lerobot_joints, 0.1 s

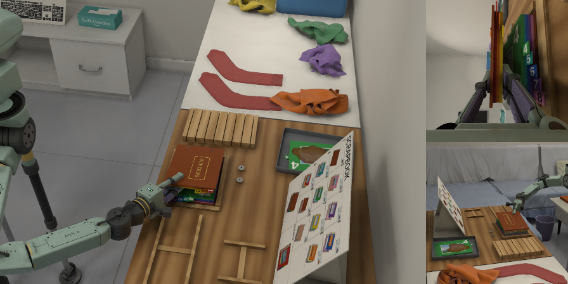R joints 76 75 -110 125 -24 19 -7, 658 172 71, 31 95 -11, 4 -13 -99, 18. Torso joints 604. Base. Camera 1116 -771 1191, -25 69 -68, 93 36 1
{"j1.pos": 75.8, "j2.pos": 74.5, "j3.pos": -109.9, "j4.pos": 124.6, "j5.pos": -23.9, "j6.pos": 18.9, "j7.pos": -7.0, "grip.pos": 15, "t1.pos": 604.4, "forward.pos": 0.0, "left.pos": 0.0, "turn_left.pos": 0.0}

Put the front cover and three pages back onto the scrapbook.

{"j1.pos": 75.8, "j2.pos": 74.6, "j3.pos": -109.8, "j4.pos": 124.7, "j5.pos": -23.8, "j6.pos": 18.8, "j7.pos": -6.9, "grip.pos": 28, "t1.pos": 604.4, "forward.pos": 0.1, "left.pos": 0.2, "turn_left.pos": 0.0}
